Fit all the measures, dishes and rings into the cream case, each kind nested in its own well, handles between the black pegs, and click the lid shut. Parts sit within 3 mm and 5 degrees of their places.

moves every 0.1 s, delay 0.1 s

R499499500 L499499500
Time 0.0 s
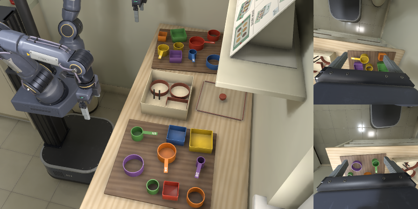C549 R433715430500600500519500598110e359646452 L473719602500600500519500598110e396647609

B504502499
B515507496
R501500501 B528513493
B541518491
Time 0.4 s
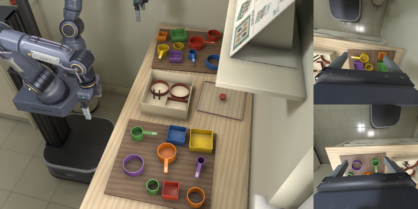C549 R436714431500600500520500598110e361646452 L477719602500600500519500598110e400647609

B547521489
B551523488
B548522488
B542519490
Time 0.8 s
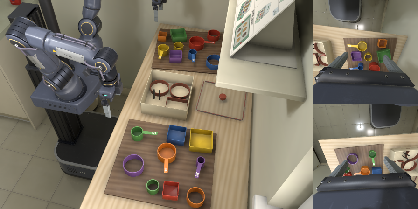C549 R457715434500600500523500597110e380646457 L503719604500600500523500597110e423647613

B534515492
L497499500 B521509495
hold
hold
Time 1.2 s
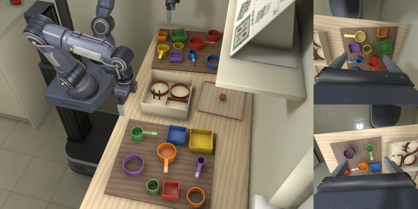C549 R468715435499600500525500597110e393646461 L518720604499600500525500597110e440647615

hold
hold
hold
hold
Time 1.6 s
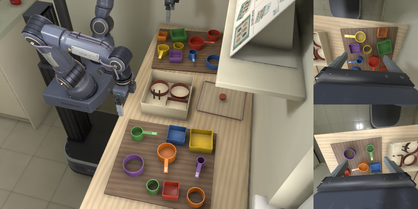C549 R467715434500600500525500597110e393646460 L517719603500600500525500597110e441647615

hold
R505502500500500499460 L505502497500500499460
R515505499500499499460 L513505493500500499460
R526509499499499498460 L523510488499499498460
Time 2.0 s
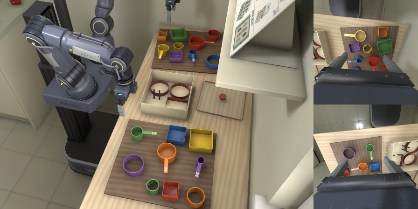C549 R469715434500600500525500597110e394646460 L519720602501600500525500597110e442647614

R534513499499499497500 L531513485499499497500
R540515498499498497500 L536516482499499496460
R543517498499498496471 L539517480499499496471
R544518498499498496500 L539518480499499496500
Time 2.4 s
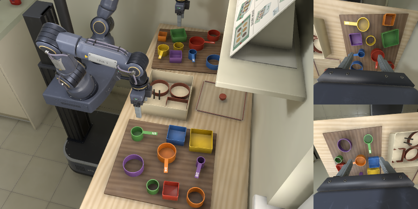C549 R482720433503600499523500597082e406650454 L531726596504600499523500597075e454650611

R543518498499498496500 L538519481499499495500
R542519499499498496500 L538521482499499495500
R542520498499498495500 L538522482499499495500
R543521498499498495500 L537523482499499495500
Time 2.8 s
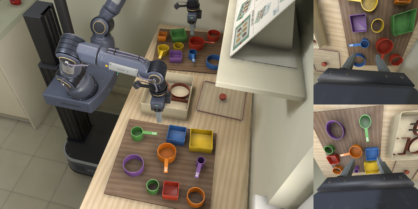C549 R505730433509600498519500598067e421656448 L551736586510599497522500598060e469657606

R542522498499498496500 L537523482499499495500
R541523498499498496500 L536524482499499496500
R540525498500498496500 L535527482499499496500
R539526498500498496500 L533529483499499495500
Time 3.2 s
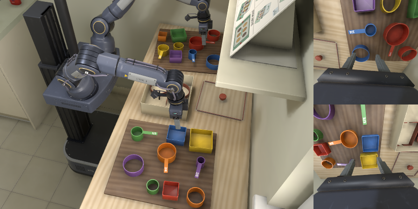C549 R524741431515599498516500599067e437666446 L568747578516599496520500598060e483667599

R538527498499498496500 L532530485500499495500
R537529498499498495500 L527528487500500496500
R535530499499498496500 L521524489499500497500
R530528499499499496500 L513517493499499497500
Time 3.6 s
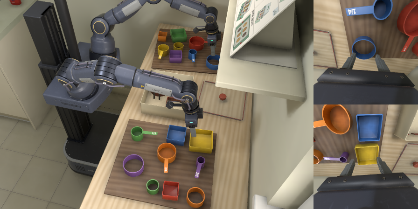C549 R541754430520598498513500599067e451678446 L581760571521598496519500598060e494680592

R524524499499499496500 L508510497
R514516499 L503503499
R508511500
R503504500500499499500
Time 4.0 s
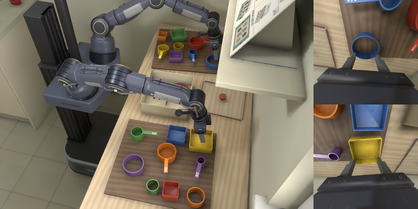C549 R550763430523597497512500599067e460690447 L585764570523597496518500598060e497686590

hold
hold
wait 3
L498499501
R498498501
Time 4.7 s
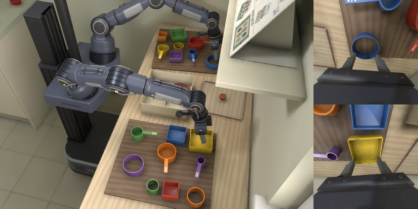C549 R551764430524597498511500599067e461691447 L585764570524597495518500598060e497686590

hold
L498499500
hold
hold
hold
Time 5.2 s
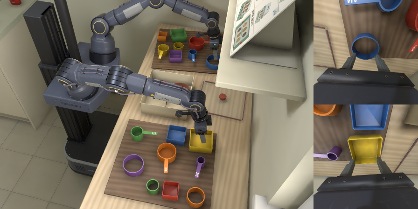C549 R551764430524597497511500599067e461691447 L584764570523597495518500598060e497685590

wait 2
L499509499
L499519498500501499500
L499523499
L499521500
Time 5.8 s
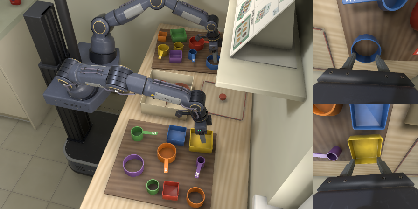C549 R551764430524597498511500599067e461691447 L584770569524597495519500598060e497687590

L499515501
L499509501500500500515
L499503500
hold
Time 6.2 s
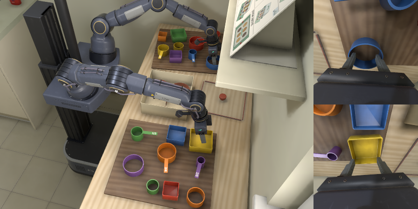C549 R551764430524597497511500599067e461691447 L584776570524597495519500598060e499690590

hold
hold
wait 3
L499491500
L499482500
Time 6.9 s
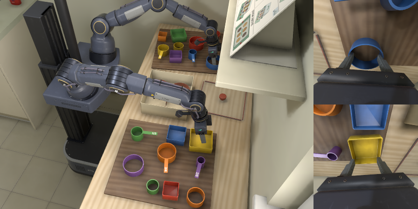C549 R551764430524597497511500599067e461691447 L584776569524597495519500598072e499690590

L499471500
L498462500500499500500
L493458494500498500500
L486459487500497500500
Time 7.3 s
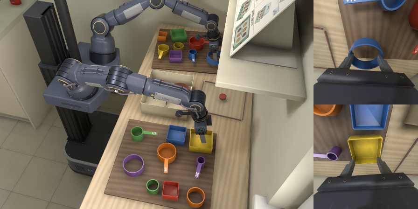C549 R551764430524597497511500599067e461691447 L584765569524597495519500598072e496685590

L477471477500496500500
L470486470500496500500
L466495466500496500500
L465498465500496500500
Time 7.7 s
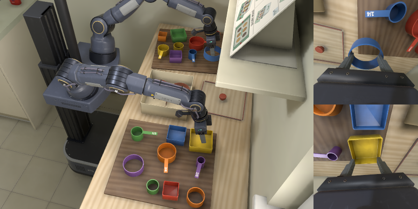C549 R551764430524597497511500599067e461691447 L577753562525597496514500599072e489674587

L465499465500496500500
L465499465500497500500
L465499465500497501500
L465499465500496501500
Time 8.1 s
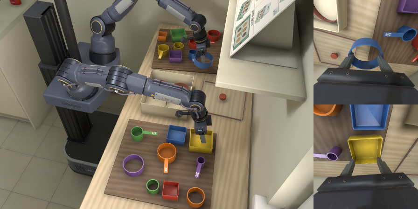C549 R551764430524597498511500599067e461691447 L560752544525597498508500600072e481665580

L465500465500496500500e488493484
L467500466500496500500e489494484
L466499466500496500500
L466500467500497500500
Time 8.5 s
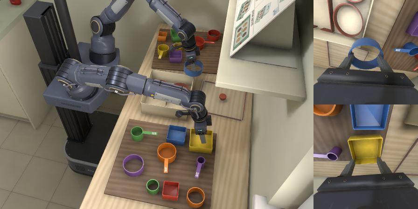C549 R551764430524597498511500599067e461691447 L545752529525597500502500600072e475661573

L471502471500497500500
L476503476
L483505484500498501500
L491505492
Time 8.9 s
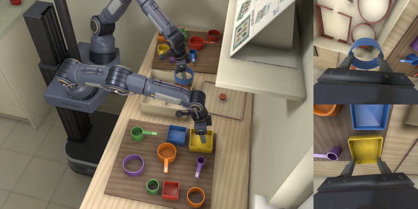C549 R551764430524597498511500599067e461691447 L533753515525597501497499600072e469659565

L496502497
L498500500
hold
hold
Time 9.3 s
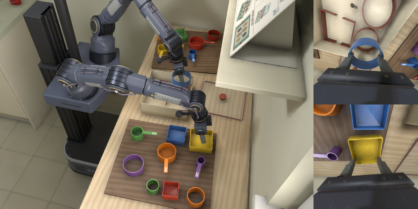C549 R551764430524597498511500599067e461691447 L530754513524597502496499600072e469660563

hold
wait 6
R497508502500502500500 L498508501
R495517503499503500500 L497517502499500499500
R496522502499502500500e501509495 L498524502
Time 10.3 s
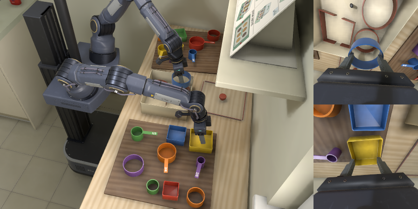C549 R550767430524597497513500599067e461691447 L530757513524597501496500600072e469660562

R498520501e502511495 L499526501
R499516501 L499526501
R499509502500500500515 L500523501
L499518501
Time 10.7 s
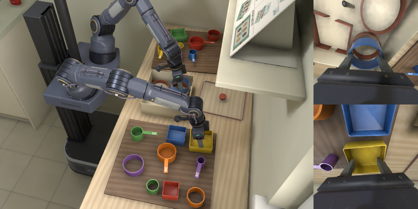C549 R550774430524597496514500599067e461694446 L530767513525597501496500600072e472663559

L499514501
R499499500 L499512501
L499511502
L499509502
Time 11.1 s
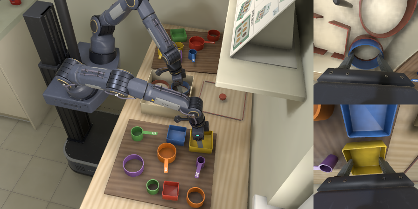C549 R549775430524597496514500599078e461694445 L530775513525597501496500600072e474666556

L499506501
hold
hold
R499495501 L499500501500500500490
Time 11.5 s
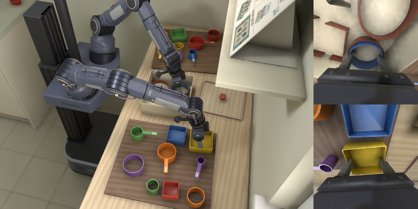C549 R549775430524597496514500599078e461694445 L530777513525597501496500600072e475668555

R499490501
R499486502
R499485502 L499499501
R499481501 L499496501
